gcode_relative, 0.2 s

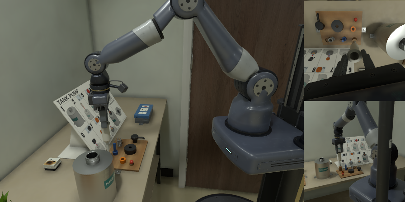R 600 -65 192, 0 0 -100, 0 100 0, 38. Base. Camera 507 616 532, -12 -92 -37, -99 14 -2

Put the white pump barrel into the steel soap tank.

G91 G1 X1.1 Y5.1 Z39.2 A0.0 B0.0 C0.0 S35.7
